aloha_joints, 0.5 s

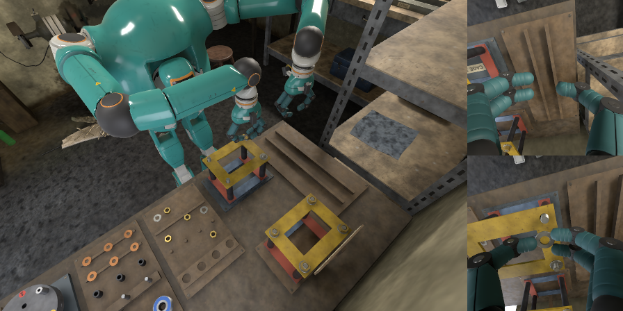R joints 99 24 -73 88 90 -90 4, 423 62 151, 0 0 -100, 18 98 0, 17, tips 0 -19 130, 12 15 131, -12 15 131. L joints 87 71 -69 107 -84 88 130, 454 241 176, 1 -1 -100, 26 97 0, 27, tips 0 23 129, 12 -22 130, -12 -22 130. Torso joints 476. Base. Camera 794 -251 705, -49 34 -80, 62 79 -5
[1.527, 1.240, -1.204, 1.864, -1.471, 1.540, 2.272, 0.22, 0.000, 0.023, 0.129, 0.012, -0.022, 0.130, -0.012, -0.022, 0.130, 1.720, 0.424, -1.266, 1.535, 1.570, -1.578, 0.071, 0.13, 0.000, -0.019, 0.130, 0.012, 0.015, 0.131, -0.012, 0.015, 0.131, 0.476, 0.000, 0.000, 0.000]

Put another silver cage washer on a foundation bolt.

[1.527, 1.239, -1.204, 1.863, -1.471, 1.540, 2.272, 0.22, 0.000, 0.023, 0.130, 0.012, -0.022, 0.130, -0.012, -0.022, 0.131, 1.697, 0.417, -1.279, 1.606, 1.547, -1.562, 0.143, 0.02, 0.000, -0.015, 0.127, 0.012, 0.011, 0.129, -0.012, 0.011, 0.129, 0.476, 0.000, 0.000, 0.000]
